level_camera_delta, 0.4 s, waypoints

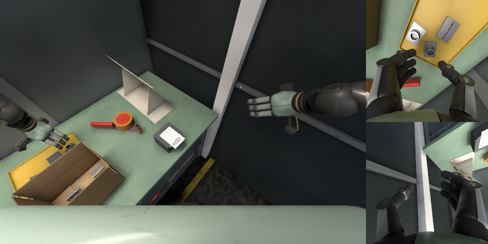R 295 417 370, -24 75 61, -94 -4 -33, 59, tips 0 -40 145, 23 37 146, 0 37 146, -23 38 146. L -606 627 322, 1 100 4, -97 0 25, 46, tips 0 33 145, 23 -31 147, 0 -31 147, -23 -31 146. Base. Head 0 55. Camera 746, 0 82 57, 100 0 0

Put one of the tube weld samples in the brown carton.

R500500500500500500499t500500500i500500500m500500500r500500501 L494514511495498502501t500500500i500501500m500500500r500500500 B500500500
